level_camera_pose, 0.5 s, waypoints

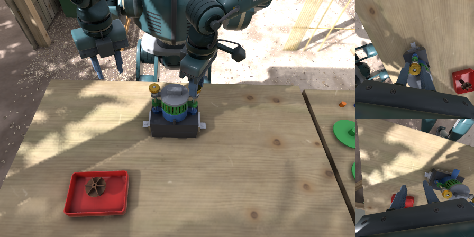R -168 421 453, 0 100 -1, 90 0 44, 42. L 59 454 429, 1 100 1, -49 1 -87, 27. Base. Camera 640, 2 81 58, 100 -2 0
R458605363500600499590500544042 L515614357501600501451501413027 B500500500

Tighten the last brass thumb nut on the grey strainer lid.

L515614357500600501401500514018
